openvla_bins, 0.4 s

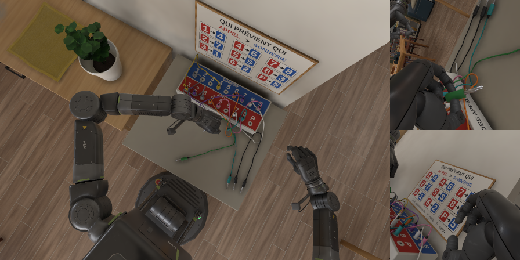R 359 78 852, -35 -62 70, -26 -66 -71, 10, tips 17 29 106, 18 65 108, 6 43 74, -10 41 66, -21 39 60. L 71 -31 927, 25 -16 96, -77 -63 9, 0, tips 18 -38 104, 19 -61 107, 7 -45 62, -10 -43 55, -22 -43 50. Base. Camera 1050, 0 -15 -99

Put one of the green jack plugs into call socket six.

128 128 128 128 128 128 28 128 128 128 128 128 128 128 128 128 128 128 128 128 128 128 143 106 118 158 138 79 0 128 128 128 128 128 128 128 128 128 128 128 128 128 128 128 128 128 128
